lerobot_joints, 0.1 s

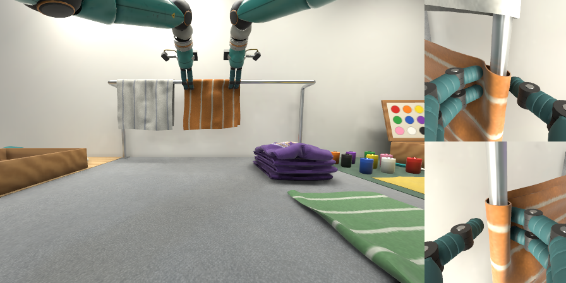R joints 139 34 -81 35 72 -61 -142, 841 -87 1120, 82 0 -57, -57 0 -82, 24, tips 0 -21 146, 12 19 147, -12 21 147. L joints 133 35 -62 41 -125 67 38, 837 95 1117, 82 0 -57, 57 1 82, 25, tips 0 21 145, 12 -21 146, -12 -21 147. Torso joints 342. Base. Head 0 5. Camera 182 0 928, 100 0 -9, 0 -100 0
{"right_j1.pos": 139.1, "right_j2.pos": 33.5, "right_j3.pos": -81.0, "right_j4.pos": 35.3, "right_j5.pos": 71.9, "right_j6.pos": -60.5, "right_j7.pos": -142.3, "right_grip.pos": 19, "right_thumb_x.pos": 0.0, "right_thumb_y.pos": -21.1, "right_thumb_z.pos": 145.5, "right_index_x.pos": 11.5, "right_index_y.pos": 19.2, "right_index_z.pos": 147.0, "right_middle_x.pos": -11.5, "right_middle_y.pos": 20.5, "right_middle_z.pos": 146.6, "left_j1.pos": 132.6, "left_j2.pos": 34.8, "left_j3.pos": -62.3, "left_j4.pos": 41.2, "left_j5.pos": -125.2, "left_j6.pos": 66.9, "left_j7.pos": 38.1, "left_grip.pos": 20, "left_thumb_x.pos": 0.0, "left_thumb_y.pos": 21.2, "left_thumb_z.pos": 145.3, "left_index_x.pos": 11.5, "left_index_y.pos": -21.0, "left_index_z.pos": 146.4, "left_middle_x.pos": -11.5, "left_middle_y.pos": -20.6, "left_middle_z.pos": 146.6, "t1.pos": 341.9, "forward.pos": 0.0, "left.pos": 0.0, "turn_left.pos": 0.0, "pan.pos": 0.0, "tilt.pos": 5.0}

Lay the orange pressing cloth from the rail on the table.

{"right_j1.pos": 139.1, "right_j2.pos": 34.0, "right_j3.pos": -81.1, "right_j4.pos": 36.3, "right_j5.pos": 71.7, "right_j6.pos": -60.6, "right_j7.pos": -141.7, "right_grip.pos": 12, "right_thumb_x.pos": 0.0, "right_thumb_y.pos": -16.1, "right_thumb_z.pos": 145.5, "right_index_x.pos": 11.5, "right_index_y.pos": 13.2, "right_index_z.pos": 147.0, "right_middle_x.pos": -11.5, "right_middle_y.pos": 15.5, "right_middle_z.pos": 146.6, "left_j1.pos": 132.6, "left_j2.pos": 34.9, "left_j3.pos": -62.3, "left_j4.pos": 41.3, "left_j5.pos": -125.2, "left_j6.pos": 66.9, "left_j7.pos": 38.1, "left_grip.pos": 13, "left_thumb_x.pos": 0.0, "left_thumb_y.pos": 17.6, "left_thumb_z.pos": 145.3, "left_index_x.pos": 11.5, "left_index_y.pos": -15.9, "left_index_z.pos": 146.4, "left_middle_x.pos": -11.5, "left_middle_y.pos": -15.6, "left_middle_z.pos": 146.6, "t1.pos": 341.9, "forward.pos": 0.0, "left.pos": 0.0, "turn_left.pos": 0.0, "pan.pos": 0.1, "tilt.pos": 5.0}
